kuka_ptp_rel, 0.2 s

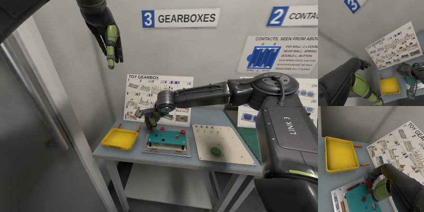R joints 122 47 -122 110 75 -56 62, 523 -197 60, -1 -2 -100, 99 11 -1, 16, tips 14 31 123, 24 61 125, 7 63 124, -10 41 57, -22 42 51. L joints 128 -8 -71 38 86 -95 30, 515 -81 388, 0 0 -100, -94 34 1, 96, tips 15 12 123, 21 -106 124, 4 -106 125, -13 -107 122, -28 -104 102. Torso joints 259. Base. Camera 103 -41 446, 79 -37 -50, -42 -91 0

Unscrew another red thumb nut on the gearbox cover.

R: PTP_REL {A1 -2.35, A2 3.23, A3 2.38, A4 -3.51, A5 11.25, A6 6.27, A7 -26.70}
R: GRIP(1.1)
L: PTP_REL {A1 0.02, A2 -0.02, A3 0.01, A4 -0.12, A5 0.01, A6 -0.01, A7 -0.09}
